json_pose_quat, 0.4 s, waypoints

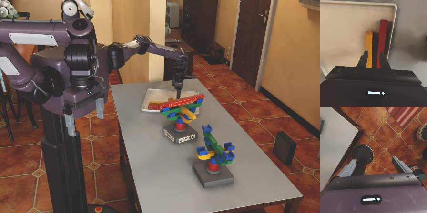R 409 -305 496, 0 1 -100, 0 -100 -1, 110. L 157 759 96, 0 0 -100, 39 -92 0, 33. Base. Camera 1013 -880 977, -46 76 -46, 85 53 2
{"right": {"position": [0.409, -0.305, 0.496], "rotation": [0.003, -1.000, 0.000, -0.001], "gripper": 0.110}, "left": {"position": [0.157, 0.759, 0.096], "rotation": [0.000, -0.980, -0.200, -0.002], "gripper": 0.033}, "base": [0.000, 0.000, 0.000]}

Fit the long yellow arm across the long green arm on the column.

{"right": {"position": [0.410, -0.305, 0.496]}, "left": {"position": [0.113, 0.756, 0.066], "rotation": [0.000, -0.973, -0.229, -0.001]}}
